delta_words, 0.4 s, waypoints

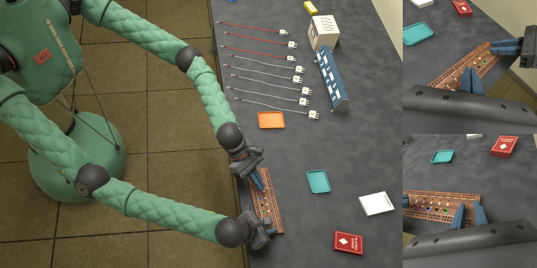R 236 1243 474, 70 64 33, 43 0 -90, 20. L 208 1212 610, 52 66 -55, -72 0 -69, 2. Camera 2075, 0 83 56, 100 -1 0

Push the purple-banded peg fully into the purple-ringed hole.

R down 7 away 1 tipleft 1 L down 5 away 1 close 2
